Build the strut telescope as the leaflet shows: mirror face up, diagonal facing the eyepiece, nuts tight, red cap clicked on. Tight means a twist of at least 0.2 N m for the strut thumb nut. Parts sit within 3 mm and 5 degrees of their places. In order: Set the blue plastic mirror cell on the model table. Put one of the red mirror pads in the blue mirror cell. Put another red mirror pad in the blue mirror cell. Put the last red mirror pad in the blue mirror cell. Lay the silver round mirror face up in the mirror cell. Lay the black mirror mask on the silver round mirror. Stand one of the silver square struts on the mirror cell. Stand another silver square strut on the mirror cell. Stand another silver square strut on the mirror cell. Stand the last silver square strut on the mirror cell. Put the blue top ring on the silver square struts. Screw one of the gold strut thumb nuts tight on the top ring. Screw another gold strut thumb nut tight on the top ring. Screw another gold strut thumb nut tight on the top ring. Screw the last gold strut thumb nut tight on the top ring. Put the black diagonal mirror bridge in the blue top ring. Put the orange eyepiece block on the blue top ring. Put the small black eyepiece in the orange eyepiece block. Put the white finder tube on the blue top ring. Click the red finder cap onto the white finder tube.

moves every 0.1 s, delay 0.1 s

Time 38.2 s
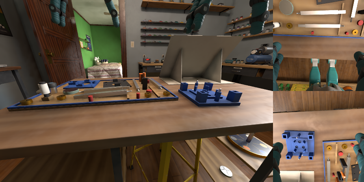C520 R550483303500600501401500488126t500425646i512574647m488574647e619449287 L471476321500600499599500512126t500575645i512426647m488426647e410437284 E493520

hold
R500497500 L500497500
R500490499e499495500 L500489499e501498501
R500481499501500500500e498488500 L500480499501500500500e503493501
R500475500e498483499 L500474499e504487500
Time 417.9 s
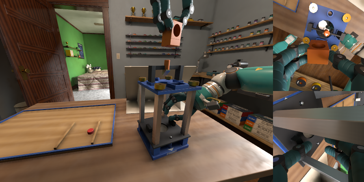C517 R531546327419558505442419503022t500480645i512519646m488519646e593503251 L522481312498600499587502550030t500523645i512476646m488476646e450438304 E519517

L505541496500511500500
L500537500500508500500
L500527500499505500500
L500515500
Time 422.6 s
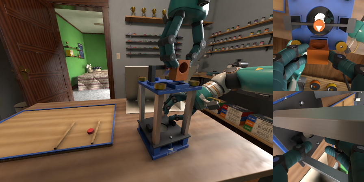C517 R531545327419558505442419503022t500480645i512519646m488519646e593503251 L526500309497600497595503530030t500522644i512476646m488476647e453448307 E519517

L501509501496500503500
L501509500
L500507500
L500508500
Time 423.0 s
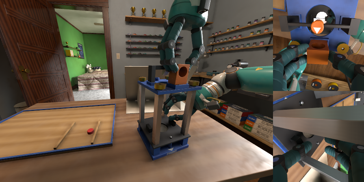C517 R531546327419558505442419503023t500479645i512519646m488519646e593503251 L526503309495600494595507530030t500522644i512476646m488476647e455450307 E519517

Rt500498501 L500509500
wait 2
Rt500499501
hold
Lt500479492i500518494m500518494
Lt500493498i500506499m500506499
Rt500498500 L500502500t500501500i500499500m500499500
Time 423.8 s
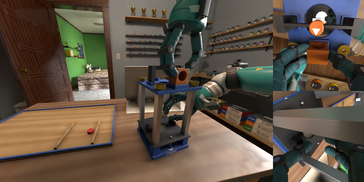C517 R531546327419558505442419503022t500480646i512519646m488519646e593503251 L526506309495600494595507530030t500522644i512475646m488476647e455452308 E519517

Lt500502500i500498500m500498500
Lt500503500i500497500m500497500
Lt500504500i500497500m500497500
Li500497500m500497500
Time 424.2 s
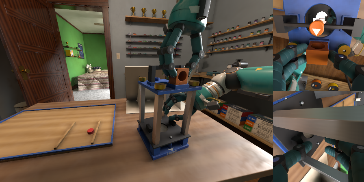C517 R531546327419558505442419503022t500480645i512519646m488519646e593503251 L526506309495600494595507530035t500525644i512473647m488473647e455452308 E519517

Lt500503501i500499500
L500498500t500503501i500499500
L500492500
L499485501
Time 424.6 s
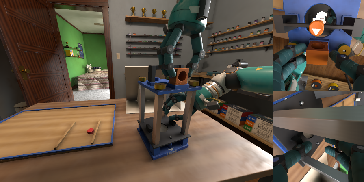C517 R531546327419558505442419503022t500480645i512519646m488519646e593503251 L526506309495600494595507530042t500529645i512470647m488470647e455452308 E519517

L497482501
L492480501499501501500e495487497
L481476502498502502500
L470473503497504501500m500501500
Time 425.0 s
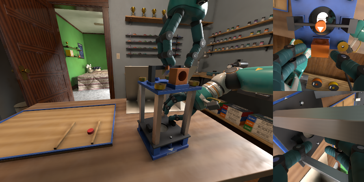C517 R531546327419558505442419503022t500480645i512519646m488519646e593503251 L525498309494600494595508529043t500530645i512470647m488470647e454447307 E519517

L458485505495505502500
Rt500499501 L450500506494506502500e457499503
L447512506493507502500e454499500
L447516506493508502500e455503499
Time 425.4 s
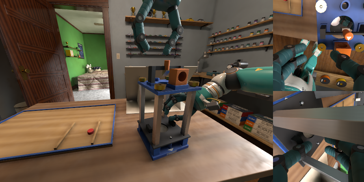C517 R531546327419558505442419503022t500480645i512519646m488519646e593503251 L508492311491599488597511522043t500530645i512470647m488471647e440445308 E519517

L448518506493508502500
L448520506493507503500
L448517507494507502500
L448518506494507502500
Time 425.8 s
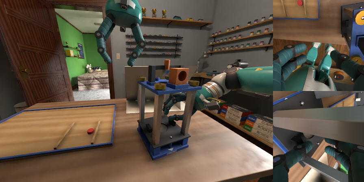C517 R531546327419558505442419503021t500481646i512519646m488519646e593503251 L485499313487597479598515509043t500530645i512470647m488471647e420448307 E519517

L447519506493507502500
Rt500497500 L448519506493507501500
L449518506493507501500
L448518506493507501500e471505485
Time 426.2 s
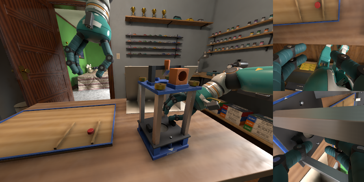C517 R531546327419558505442419503022t500480646i512519646m488519646e593503251 L462507316483594472598517497043t500530645i512470647m488471647e404453302 E519517

L448519506493507501500e474504485
L449519506493507501500e476504485
Rt500499500 L448520506493507501500
Rt500499501 L448518506494506501500
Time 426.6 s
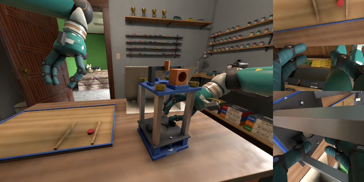C517 R533546329419558503442419502022t500480645i512519646m488519646e595503254 L438517319479590462597517485043t500530645i512470647m488471647e391457294 E519517

L448518506493506501500
L449518506493507500500
L449518506493507500500
L448518506493506500500
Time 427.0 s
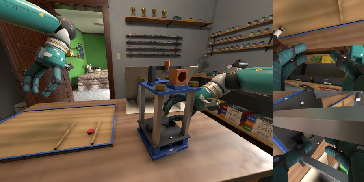C517 R533546329419558503442419502022t500480645i512519646m488519646e595503254 L418524320475586456596515476043t500530645i512470647m488471647e386459290 E519517

L448519506493506500500
L448519506492507500500
L448519506492507499500
L448519506493506499500
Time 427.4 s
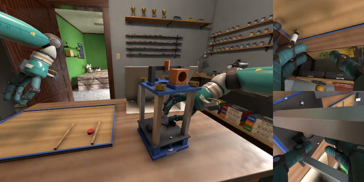C517 R533546329419558503442419502022t500480646i512519646m488519646e595503254 L395532323471581449593511466043t500530645i512470647m488471647e383462287 E519517

L449518506493506500500e504510505
Rt500498500 L450518506493506500500
L452520506493506499500
L455521505494505499500
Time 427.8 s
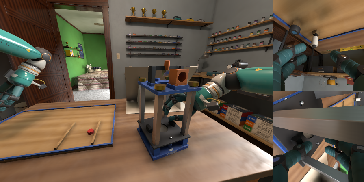C517 R531546327419558505442419503022t500480646i512519646m488519646e593503251 L371539326467575443589505455043t500530645i512470647m488471647e382467290 E519517

L464518505495504499500
L474515504497504500500
Rt500498501 L488509502
L497503501500501500500
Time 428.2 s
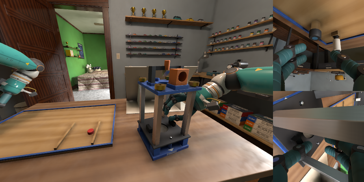C517 R531546327419558505442419503022t500480645i512519646m488519646e593503251 L354547327465570439586500450043t500530645i512470647m488471647e388478295 E519517

hold
hold
hold
hold
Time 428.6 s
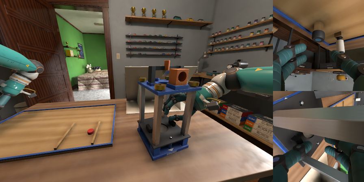C517 R533546329419558503442419502022t500480645i512519646m488519646e595503254 L355548326466571438587499451043t500530645i512470647m488471647e390479294 E519517

L498510496
L495520493
L495522492
L496519494
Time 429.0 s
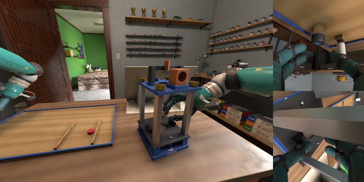C517 R533546329419558503442419502022t500480645i512519646m488519646e595503254 L354552324466571438587500451043t500530645i512470647m488471647e390481294 E519517

L496517494
L497516494
Rt500497501 L498509496
hold
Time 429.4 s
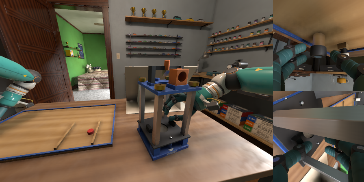C517 R531546327419558505442419503022t500480645i512519646m488519646e593503251 L351560323465571439586500450043t500530645i512470647m488471647e387485294 E519517

hold
Lt500496500i500504500m500505500
Lt500495500i500505500m500506500
Lt500495500i500505500m500506500
Lt500495500i500505500m500506500
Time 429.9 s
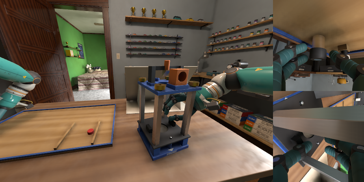C517 R531546327419558505442419503022t500480646i512519646m488519646e593503251 L351560323465571439586500449037t500527645i512473647m488474647e387485294 E519517

Lt500495500i500505500m500506500
Lt500495500i500505500m500506500
L500501500t500499500i500505500m500501500
Rt500497500 Lt500499500i500501500m500502499
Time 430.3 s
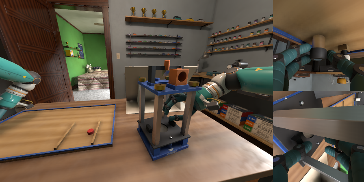C517 R531546327419558505442419503022t500480646i512519646m488519646e593503251 L351560323465571439586500449027t500522646i512478647m488480647e387485294 E519517

Lt500488496i500508497m500510496
Lt500477490i500516494m500519493
Lt500470485i500522491m500524490
hold
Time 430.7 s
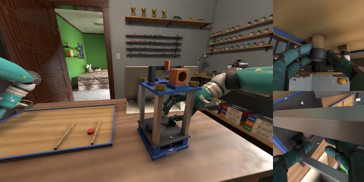C517 R531546327419558505442419503022t500480645i512519646m488519646e593503251 L351560322465571439586500449023t500520645i512480646m488482646e387485294 E519517

hold
Lt500474487
Rt500498501
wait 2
Rt500498501 L501492500
L503484500
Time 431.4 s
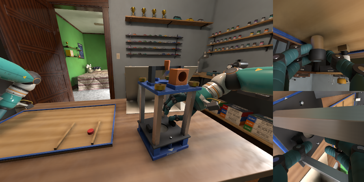C517 R531546327419558505442419503022t500480645i512519646m488519646e593503251 L351560322465571439586499449021t500519644i512481646m488482646e387485294 E519517

L510481499502499501500
L521481497504499501500
L533479494506498500500
L543476492507497500500
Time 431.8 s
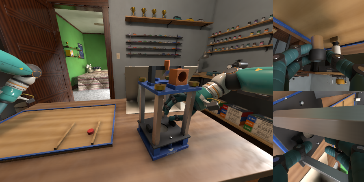C517 R531546327419558505442419503022t500480645i512519646m488519646e593503251 L358552322464573442587503450021t500519644i512481646m488482646e382476290 E519517

L548475492508497500500
Rt500498501 L550476492509496500500
L550477492510495500500
L551477491511495500500
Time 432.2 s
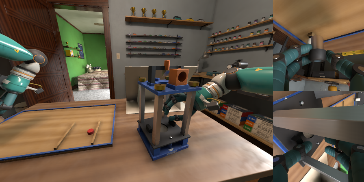C517 R533546329419558503442419502022t500480645i512519646m488519646e595503254 L380542317467580450590510457021t500519644i512481646m488482646e378465283 E519517

L551478491513495500500
L551480491513494499500
Rt500497501 L552480492513494499500e501487498
L552480491514494499500
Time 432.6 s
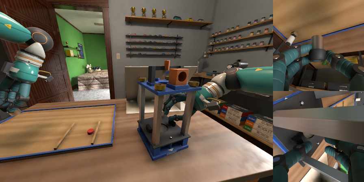C517 R533546329419558503442419502022t500480646i512519646m488519646e595503254 L402533314470588464592517466021t500519644i512481646m488482646e376458279 E519517

L551480491514493498500
L550481491513493498500
L550481491513493498500
L551481491513493498500
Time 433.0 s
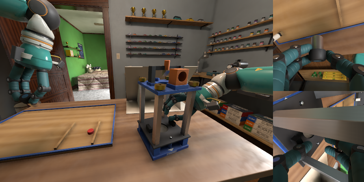C517 R531546327419558505442419503022t500480646i512519646m488519646e593503251 L423524311473595482595522477021t500519644i512481646m488482646e376454281 E519517

L551480491513494497500
L551480491513494497500e523494521
L551481492513493497500
Rt500497500 L552481491513493496500
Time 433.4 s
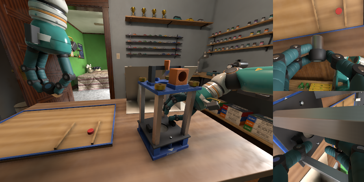C517 R531546327419558505442419503022t500480646i512519646m488519646e593503251 L445515307478598499597522491021t500519644i512481646m488482646e384453289 E519517

L551481491514493496500
L551481491514493496500
L551481491513494495500e547488521
L551481491512494495500e550485517
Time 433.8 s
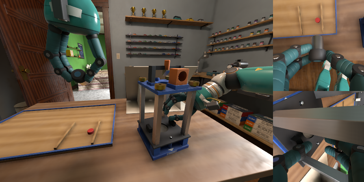C517 R531546327419558505442419503022t500480645i512519646m488519646e593503251 L468507303483597518598517505021t500519644i512481646m488482646e401450300 E519517

L551481491513493495500e553483513
L551481491513493494500e554475505
Rt500498501 L551481491513494494500t500474488i500522491e554473500
L551481491513494494500e554471494
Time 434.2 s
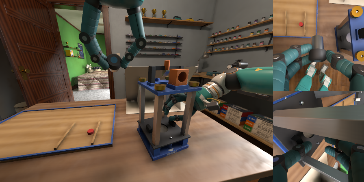C517 R533546329419558503442419502022t500480645i512519646m488519646e595503254 L492499301487593534598507519021t500519644i512481646m488482646e426442305 E519517

L551481491512495494500e553471488
L551480491512495493500e551476485
L551482491513495492500e551475478
L550486491513495492500e549475473
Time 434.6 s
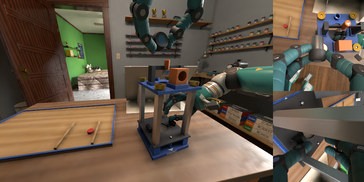C517 R531546327419558505442419503022t500480645i512519646m488519646e593503251 L512490296492586550597494525021t500519644i512481646m488482646e448430301 E519517

L545500492514494491500
L536519493514494491500
L521534496513496492500
L508543498510497493500
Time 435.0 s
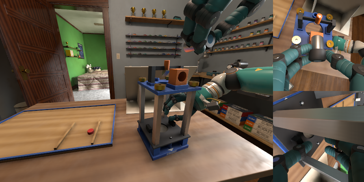C517 R531546327419558505442419503022t500480645i512519646m488519646e592503251 L530493293497574567592477531021t500519644i512481646m488482646e468425291 E519517

L500539499507498494500
L499530500505499496500
L500516500503499498500
hold
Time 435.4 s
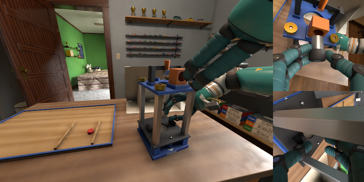C517 R531546327419558505442419503022t500480645i512519646m488519646e593503251 L531508293500567574589467530021t500519644i512481646m488482646e478433291 E519517

hold
L499500500
L499500500499501500500
L498501503496505499500
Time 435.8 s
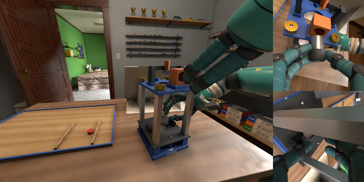C517 R531546327419558505442419503022t500480645i512519646m488519646e593503251 L531508293500567574589467531021t500519644i512481646m488482646e479434291 E519517

L497501505493508498500
L497501503494506498500
hold
hold
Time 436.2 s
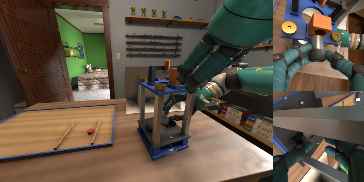C517 R531546327419558505442419503022t500480645i512519646m488519646e593503251 L530509294507573568591467526021t500519644i512481646m488482646e472434295 E519517

hold
L502500501501502500500
L502499502501503500500
hold
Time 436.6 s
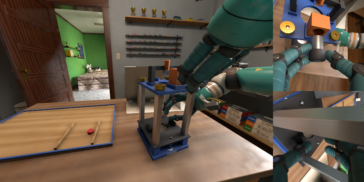C517 R531546327419558505442419503022t500480645i512519646m488519646e593503251 L530509294509572569591466524021t500519644i512481646m488482646e472434295 E519517

L501500500500501500500
hold
hold
L500500500500499503500
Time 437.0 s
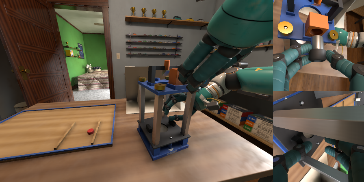C517 R531546327419558505442419503022t500480645i512519646m488519646e593503251 L531509294510572569591466522021t500519644i512481646m488482646e471434295 E519517

Rt500498501 L500499500499498504500
L500499500499499503500
hold
hold
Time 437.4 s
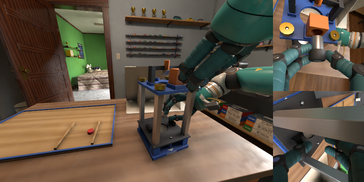C517 R531546327419558505442419503022t500480646i512519646m488519646e593503251 L531509294506573568593470524021t500519644i512481646m488482646e472434294 E519517

hold
L499501503505498499500
L498501506509497499500
L497500506507498499500
Rt500497501 L498500505
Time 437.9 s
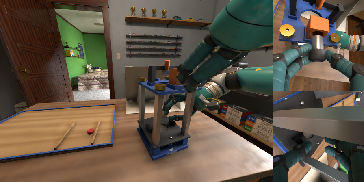C517 R531546327419558505442419503022t500480646i512519646m488519646e593503251 L530509296505568573592468524021t500519644i512481646m488482646e475434293 E519517

L498500506
L498500506
L498500506
Rt500497500 L498500506
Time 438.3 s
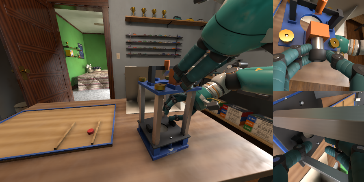C517 R531546327419558505442419503022t500480646i512519646m488519646e593503251 L529509298505566575591467524021t500519644i512481646m488482646e474434294 E519517

L498500504
hold
hold
hold
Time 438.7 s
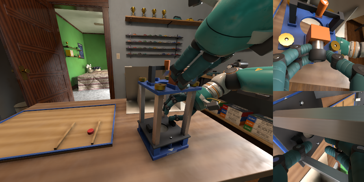C517 R531546327419558505442419503022t500480645i512519646m488519646e593503251 L529509300505567574591467524021t500519644i512481646m488482646e472434295 E519517

Lt500487495i500512496m500512496
Lt500501500i500501500m500501500
Rt500498501 Lt500501500i500499500m500499500
Lt500502500i500497500m500497500
Lt500502500i500496500m500496500
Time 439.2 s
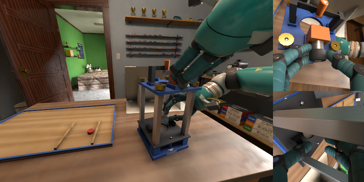C517 R531546327419558505442419503022t500480645i512519646m488519646e593503251 L529509300505567574591467524024t500522645i512480646m488481647e472434295 E519517

L500500501t500507500i500492500m500491500
Lt500508500i500491500
Lt500505501i500492501
Li500497501
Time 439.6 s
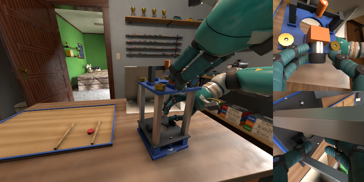C517 R531546327419558505442419503022t500480645i512519646m488519646e593503251 L529509300505567575591467524037t500528645i512473646m488473647e472434295 E519517

Lt500501500
L500501500i500501500
L498501499
L499501494
